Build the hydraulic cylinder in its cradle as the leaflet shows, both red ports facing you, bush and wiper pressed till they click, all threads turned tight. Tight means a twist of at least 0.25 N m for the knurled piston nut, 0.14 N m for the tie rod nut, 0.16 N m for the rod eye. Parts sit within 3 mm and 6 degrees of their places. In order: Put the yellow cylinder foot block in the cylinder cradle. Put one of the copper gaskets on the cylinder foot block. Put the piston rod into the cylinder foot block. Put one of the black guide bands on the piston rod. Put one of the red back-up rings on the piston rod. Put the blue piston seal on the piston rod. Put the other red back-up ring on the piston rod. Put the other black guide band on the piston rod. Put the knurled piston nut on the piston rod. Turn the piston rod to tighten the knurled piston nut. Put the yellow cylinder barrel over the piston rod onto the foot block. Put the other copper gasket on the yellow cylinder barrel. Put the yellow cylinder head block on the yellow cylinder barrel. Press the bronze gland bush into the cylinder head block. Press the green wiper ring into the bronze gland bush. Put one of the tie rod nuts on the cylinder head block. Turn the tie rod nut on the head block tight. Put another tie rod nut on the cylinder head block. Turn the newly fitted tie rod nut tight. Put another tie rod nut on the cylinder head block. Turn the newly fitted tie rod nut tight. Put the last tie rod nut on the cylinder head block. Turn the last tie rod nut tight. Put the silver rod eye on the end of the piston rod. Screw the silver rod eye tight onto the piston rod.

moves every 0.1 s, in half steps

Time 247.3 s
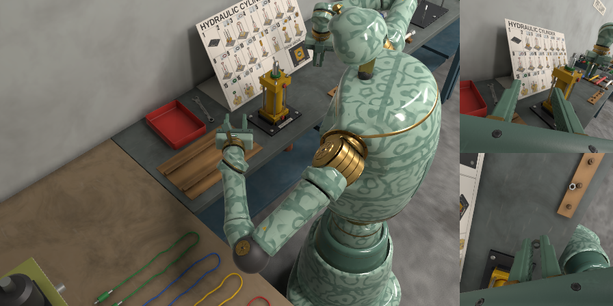C547 R574782622501600501598500482012e645715625 L496757529506503600600501494044e504759402

R403446457499462501500
R403444457499462501500
R403444454500460500500
R402444453500460500500e359528517
R400442455499460501500e371480507
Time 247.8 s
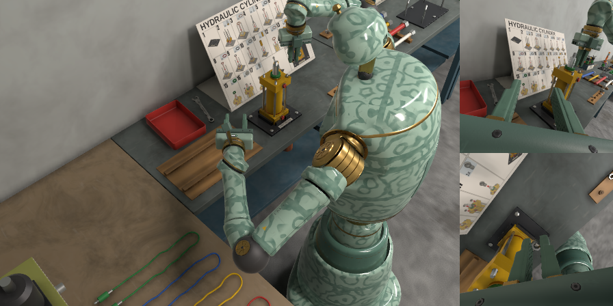C547 R548767610500600501598500518012e612733634 L496757529506503600600501494044e503758402

R402442456499460501500e387456499
R405442456499460501500e393444489
R409448454499460501500e402446480
R429478448499458501500e420472478
R454512444499456501500e441500481
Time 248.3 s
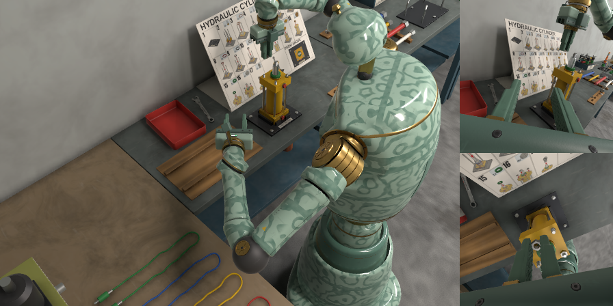C547 R523754597500600501584499554012e584721630 L496757529506503600600501494044e504759402

R483532454499466501500e468518490
R503536470499478501500e491524498
R508524486
R504508496500498500500
hold
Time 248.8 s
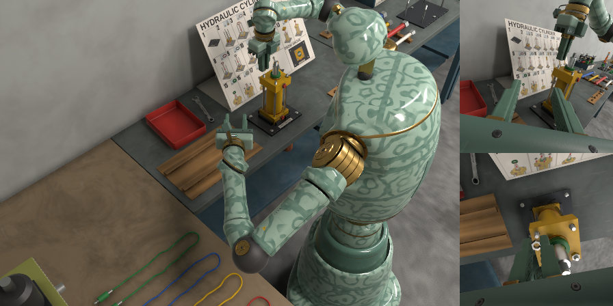C547 R522760590500600500573500568012e580725629 L496757529506503600600501494044e503758402

R500498500
R500500500500496500500
R500506500501482501500
R500512500501466501500
R501516501500456500500
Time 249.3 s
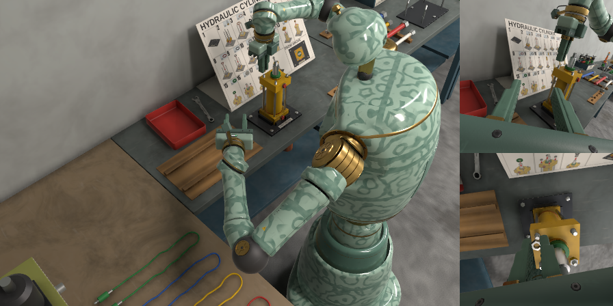C547 R521762590499600501563500578012e581724629 L496757529506503600600501494044e503758402

R501518501500456500500
R500518500500472500500
R501516499500488500500
R501514499
R500512500
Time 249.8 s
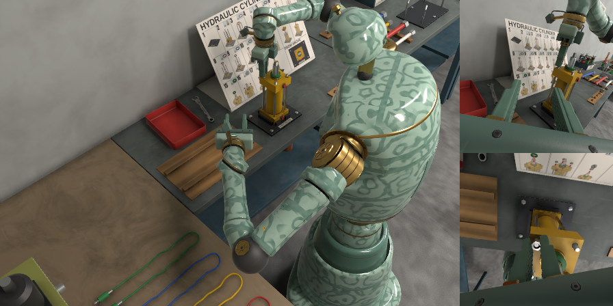C547 R522767590499600501544499590012e582726629 L496757529506503600600501494044e503758402

hold
hold
hold
R501502501500546500500
R501502501500592500500e499524499
